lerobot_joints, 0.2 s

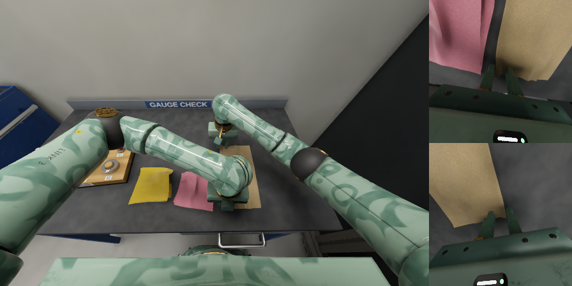R joints 61 5 -57 73 90 -126 -82, 524 -34 847, 0 0 -100, 2 100 0, 25. L joints 84 4 -106 113 100 -97 140, 290 -36 846, 0 0 -100, -4 -100 0, 26. Torso joints 315. Base. Head 0 52. Camera 150 0 1344, 62 0 -79, 0 -100 0
{"right_j1.pos": 61.3, "right_j2.pos": 5.2, "right_j3.pos": -57.0, "right_j4.pos": 72.6, "right_j5.pos": 90.4, "right_j6.pos": -126.4, "right_j7.pos": -82.3, "right_grip.pos": 23, "left_j1.pos": 83.8, "left_j2.pos": 3.9, "left_j3.pos": -105.6, "left_j4.pos": 112.9, "left_j5.pos": 99.7, "left_j6.pos": -97.1, "left_j7.pos": 140.0, "left_grip.pos": 24, "t1.pos": 314.8, "forward.pos": 0.0, "left.pos": 0.0, "turn_left.pos": 0.0, "pan.pos": -0.1, "tilt.pos": 51.9}

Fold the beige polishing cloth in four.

{"right_j1.pos": 62.0, "right_j2.pos": 5.4, "right_j3.pos": -57.0, "right_j4.pos": 73.2, "right_j5.pos": 92.0, "right_j6.pos": -127.7, "right_j7.pos": -81.1, "right_grip.pos": 23, "left_j1.pos": 84.8, "left_j2.pos": 3.8, "left_j3.pos": -105.2, "left_j4.pos": 113.3, "left_j5.pos": 100.8, "left_j6.pos": -97.3, "left_j7.pos": 140.4, "left_grip.pos": 24, "t1.pos": 314.8, "forward.pos": 0.0, "left.pos": 0.0, "turn_left.pos": 0.0, "pan.pos": -0.1, "tilt.pos": 51.9}
